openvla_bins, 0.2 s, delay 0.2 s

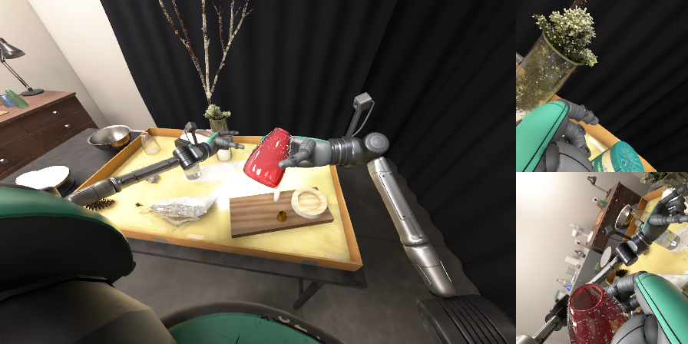R 25 -29 354, -79 36 -49, -60 -34 73, 68, tips 15 5 125, 21 87 125, 4 90 125, -12 88 122, -28 85 109. L -77 -129 687, 95 -4 30, 26 62 -74, 72, tips 15 13 123, 15 -105 123, 6 -43 74, -10 -40 66, -22 -39 60. Base. Head 20 44. Camera 593, 0 -72 -70

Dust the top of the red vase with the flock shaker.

128 128 128 128 128 128 142 128 128 128 128 128 128 128 128 128 128 128 128 128 128 128 138 137 155 128 115 140 191 128 128 128 128 128 128 128 128 128 128 128 128 128 128 128 128 128 128 128 128
